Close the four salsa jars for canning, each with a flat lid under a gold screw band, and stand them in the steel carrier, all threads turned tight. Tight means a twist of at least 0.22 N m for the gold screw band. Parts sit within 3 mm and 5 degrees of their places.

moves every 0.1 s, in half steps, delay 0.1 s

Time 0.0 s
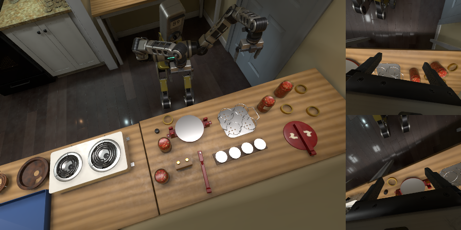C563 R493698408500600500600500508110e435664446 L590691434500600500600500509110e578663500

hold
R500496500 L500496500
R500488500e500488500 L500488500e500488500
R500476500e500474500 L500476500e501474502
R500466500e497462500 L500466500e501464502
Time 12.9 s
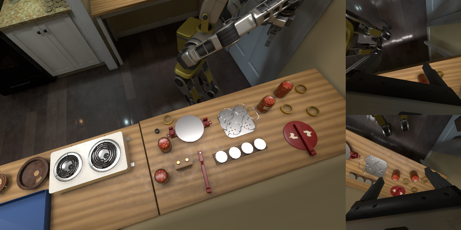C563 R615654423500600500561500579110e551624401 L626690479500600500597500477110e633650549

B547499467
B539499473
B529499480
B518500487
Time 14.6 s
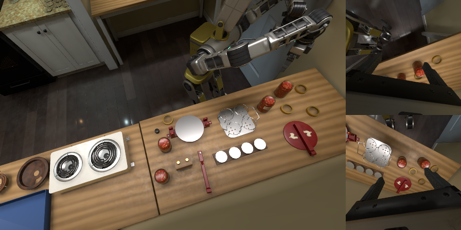C563 R622666390500600500554500584086e553630372 L640690457500600500595500468110e654650526

R484580414500450500500e469540438
R484580414500446500500e473546443
R482580415500442500500e473550448
R482580415500442500500e474552452
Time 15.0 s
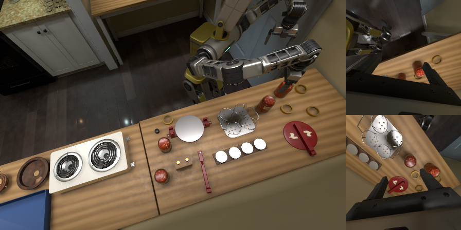C563 R618684371500600500516500599086e547640359 L640691457500600500595500468110e654650526

R484580414500440500500e477552457
R484580414498440501500e479552463
R484580414497440500500e481550469
R482582415500440500500e482550474
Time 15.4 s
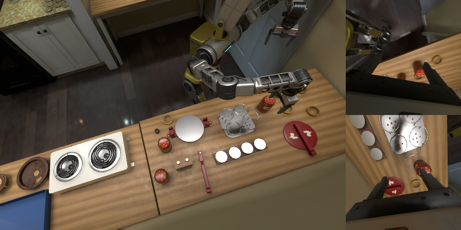C563 R614702352500600500471500596086e542652351 L640690457500600500595500468110e654650526

R482582415500442500500
R485582415499444498500
R484582418499448498500
R484582421500452500500
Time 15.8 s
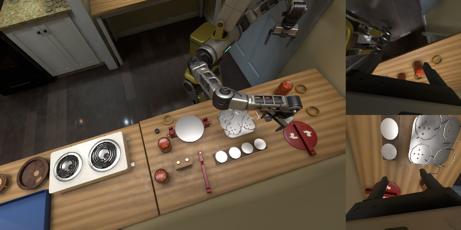C563 R611720333500600500433500574086e540664346 L640690457500600500595500468110e654650526

R487584429500458500500
R490580441497464500500e514542500
R494562467497474500500e513526501
R499540488500486500500
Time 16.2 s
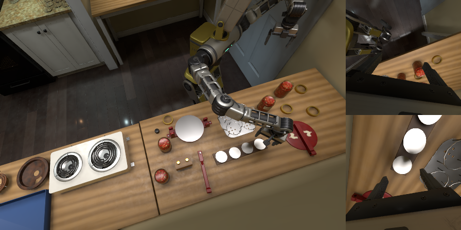C563 R608739318500600500414500551086e542673346 L640691457500600500595500468110e654650526

R500520497500494500500
hold
R501500502
hold
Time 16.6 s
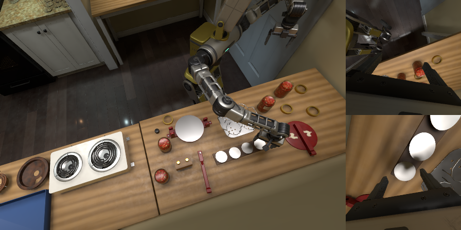C563 R608742318500600500412500547086e543675346 L640690457500600500595500468110e654650526

hold
R500508503
R498518504
R496530505
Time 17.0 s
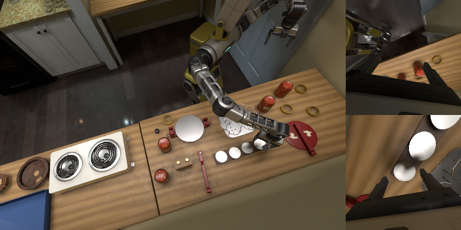C563 R608744318500600500412500548086e543676346 L640690457500600500595500468110e654650526

R498536504
R500528503
R500516503
hold
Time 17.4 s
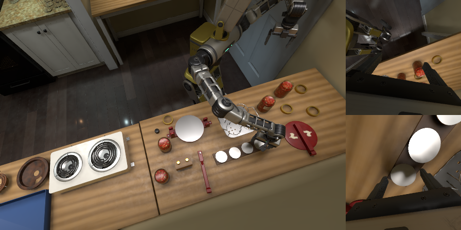C563 R607750319500600500412500548086e543679346 L640690457500600500595500468110e654650526

R500502500
R502500499500500500475
hold
R500500500
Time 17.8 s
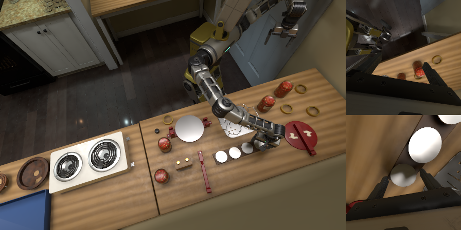C563 R607750319500600500412500548069e543679346 L640690457500600500595500468110e654650526

hold
hold
R500500500500500500495
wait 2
R500484500500498500500
R501464504500494500500
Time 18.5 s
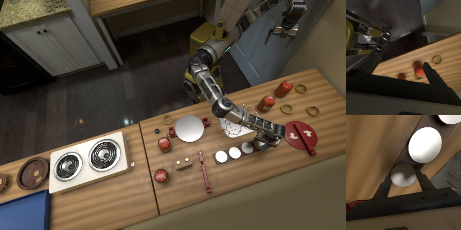C563 R607750319500600500412500547066e543679346 L640690457500600500595500468110e654650526

R507444531500482500500
R515432560500468500500e487454499
R523430582500456500500
R526436597500446500500
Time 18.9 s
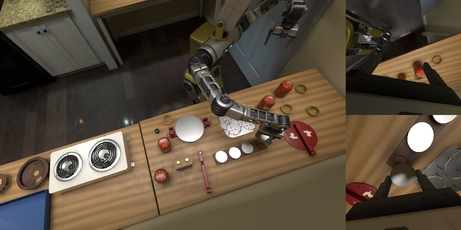C563 R611735331500600500403500526066e541670346 L640691457500600500595500468110e654650526

R528440603500440500500
R528440603501438502500
R529442604501436502500e530468518
R529444604502436499500e535466522
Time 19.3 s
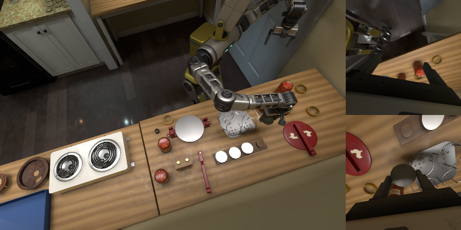C563 R616724351500600499401500484066e543665347 L640690457500600500595500468110e654650526

R529444604503440500500e537472525
R529446604501442502500e543474531
R528452600500448500500e543474534
R525460592500458500500e541478535
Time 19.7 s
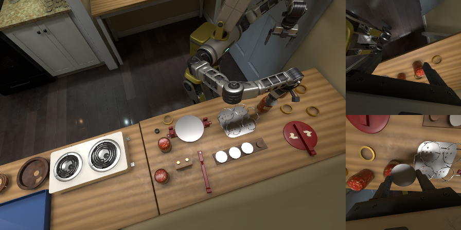C563 R623710377500600500422500438066e554657355 L640691457500600500595500468110e654650526

R517484563500472500500
R510508532502486499500
R502512510502494499500
hold
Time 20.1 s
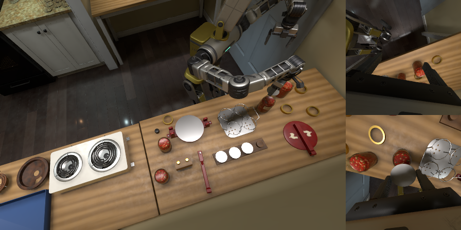C563 R625709386500600500432500427066e558656359 L640690457500600500595500468110e654650526

hold
hold
hold
R504512495
R509524492
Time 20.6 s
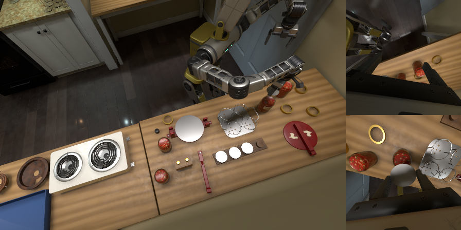C563 R625710386500600500431500427066e558657358 L640690457500600500595500468110e654650526

R515542487
R519556485
R514560488
R504554495500500500500e507518500
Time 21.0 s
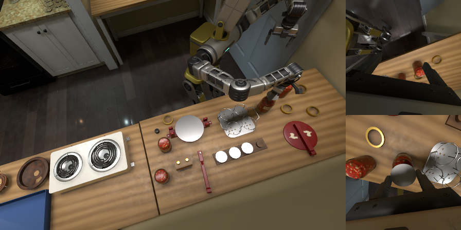C563 R629721383500600500431500427066e561663358 L640690457500600500595500468110e654650526

R500536500e502510499
R500518500
R500508500
R500502500500500500520
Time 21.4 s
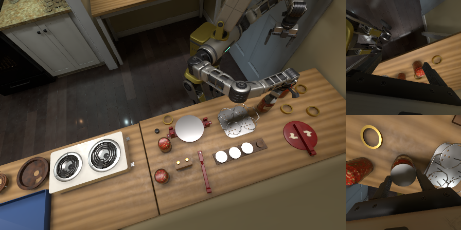C563 R629727383500600500431500427066e561665358 L640690457500600500595500468110e654650526

hold
hold
hold
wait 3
Le510516493
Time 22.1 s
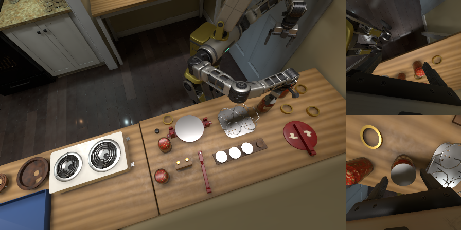C563 R629727383500600500431500427086e561665358 L640690457500600500595500468110e654650526

Le516528489
Le515528490
Le513526491
Le512524489
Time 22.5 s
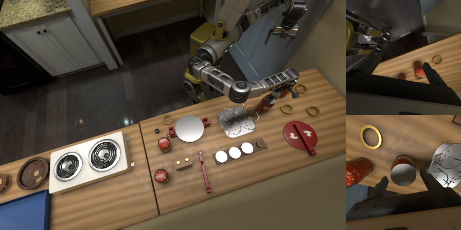C563 R629727383500600500431500427086e561665358 L640690457500600500595500468110e657656524

Le510520490
hold
hold
hold
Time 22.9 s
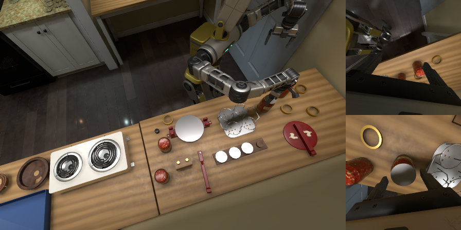C563 R629727383500600500431500427086e561665358 L640690457500600500595500468110e659658522

R500488500 L496488488496510501500
R502470499500506500500 L494478470490522500500
R513446498502524496500 L488474440482540498500
R529432497505546494508 L484474414472560495500
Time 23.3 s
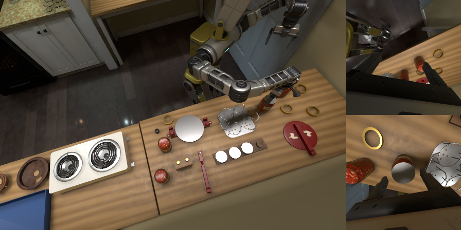C563 R630720383501600501426501433086e561662359 L639687450500600492588496452110e660656518

R560448492508566494500e530480533 L482482400464572491500
R591474490511578492500e555494552 L481492399461576486500
R602496490513584491500 L484502404461576479500
R599512487514586492500 L483510409460576474500
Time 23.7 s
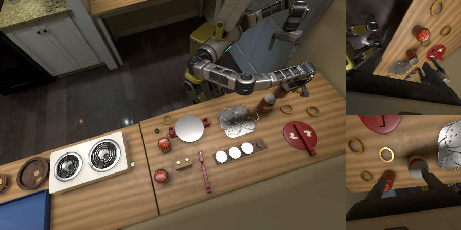C563 R648713381509599506402510484094e571661369 L635684428499594465547470417110e662657509

R585534489515586494500 L484526418458574468500
R571558494518586495500 L487540429459570463500
R551582496521584495500 L489552442459566458500e506544513
R532596497522582497500 L492560454457564452500
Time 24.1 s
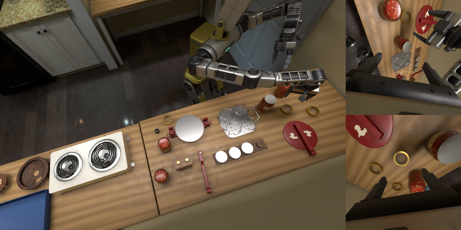C563 R663724379518598512413510549094e582672381 L632692412497580440488440421110e664666508

R520596498520574498500 L496566466458560446500
R514588500517560500500 L496570473458556444500
R507564500513538501500 L496574481459552441500
R503540500507520500500 L497576485458546436500
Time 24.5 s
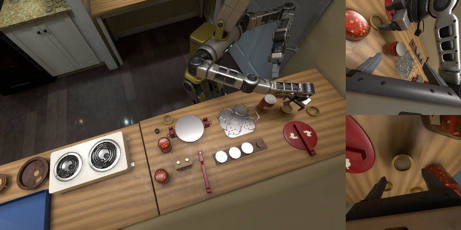C563 R666743379524596516444501583094e582683383 L631707405496558419433438459110e664679515

R499518498502510499500 L496574488461538437500
L495570486463532440500
L497570478466526444500
L497570471468522444500
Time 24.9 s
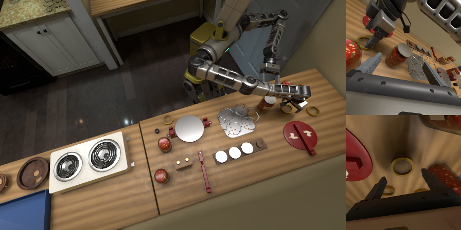C563 R666745379525596515448500585094e581684381 L630723401495535407405471494110e661694518

R500500500 L497562468472516449500
L497544471479510463500
L500524478488506479500
L500510490494502492500
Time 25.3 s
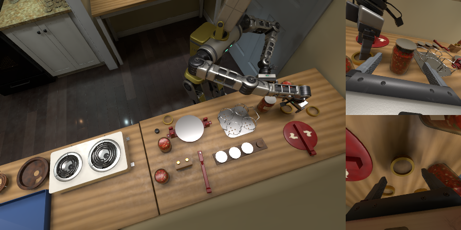C563 R666745379525596515448500585094e581684381 L630733395494522403400498505110e658707516

L500502497
hold
hold
hold
R500510500
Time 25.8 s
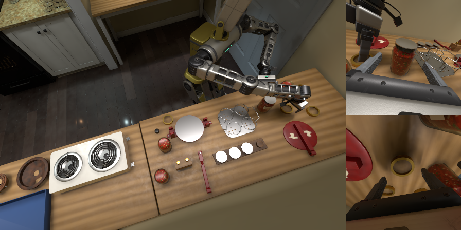C563 R666745379525596515448500585094e581684381 L630734394494521402400500506110e657710515

R500524500
R501540502
R501548502
R500536500
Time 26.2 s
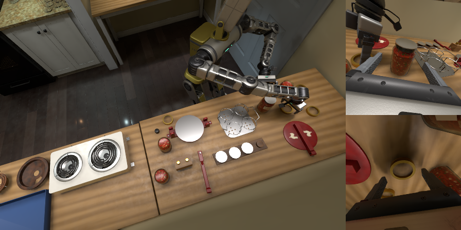C563 R666750379525596515448500585094e582687383 L630734394494521402400500506110e657710515

R500520500
R500510500
hold
hold
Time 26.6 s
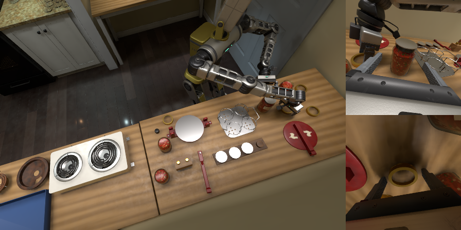C563 R666756379525596515448500585094e583690387 L630734394494521402400500506110e657710515

R500500500500500500466
hold
hold
hold
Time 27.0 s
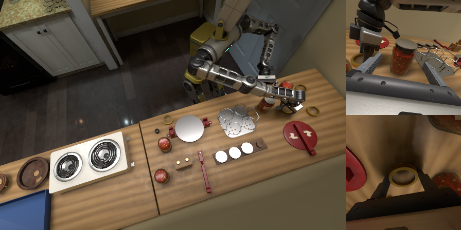C563 R666756379525596515448500585074e583691387 L630734394494521402400500506110e657710515

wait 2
R502482499500498500500
R501462502500494500500
R498434514500482500500e497456475
R496412529500468500500
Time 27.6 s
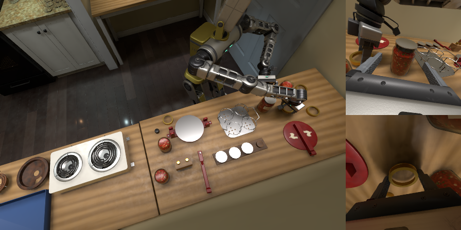C563 R666750380524596516444500583074e583685384 L630734394494521402400500506110e657710515

R495400545501456502500
R493396556501448502500
R489396561500440500500
R482402559500438500500
